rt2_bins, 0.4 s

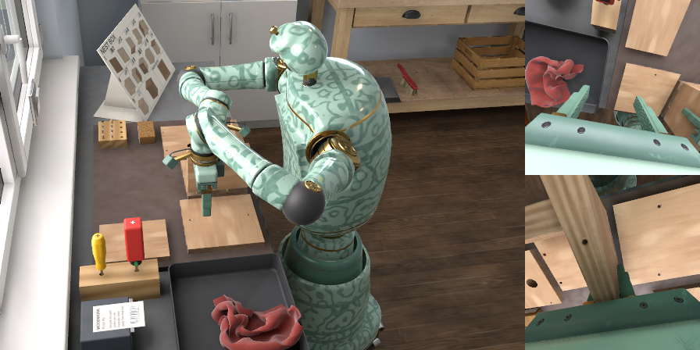R 379 0 126, 0 0 -100, -3 100 0, 18. L 440 279 236, 0 0 -100, -1 -100 0, 80. Base. Camera 585 1482 1215, -19 -78 -59, -98 19 6

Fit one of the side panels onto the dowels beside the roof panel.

0 128 128 128 128 128 128 254 128 128 128 128 128 128 71 128 128 128
